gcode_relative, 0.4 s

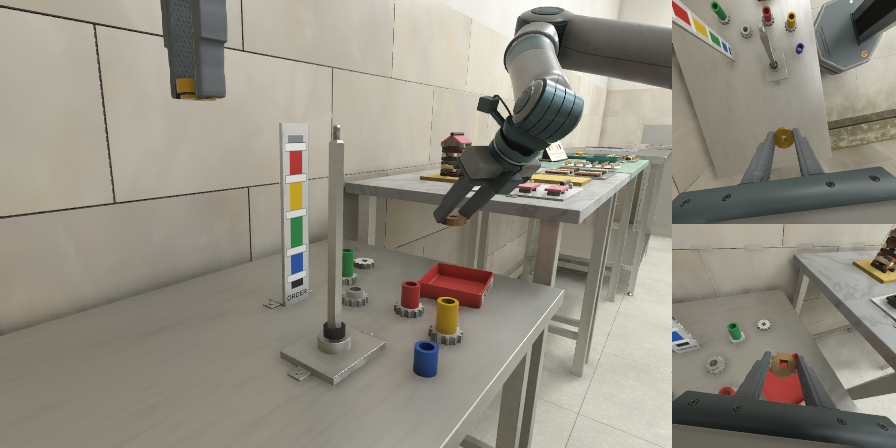R 569 -176 162, 56 -44 -70, -62 -79 0, 48. L 681 324 354, 0 0 -100, -97 23 0, 33. Base. Camera 385 588 318, 49 -84 -23, -86 -50 1

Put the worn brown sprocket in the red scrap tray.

T1 G91 G1 X-3.7 Y-15.5 Z-66.2 A-0.1 B-0.1 C-1.1 S37.7
T2 G91 G1 X0.1 Y-0.4 Z0.0 A0.0 B0.0 C0.0 S0.9
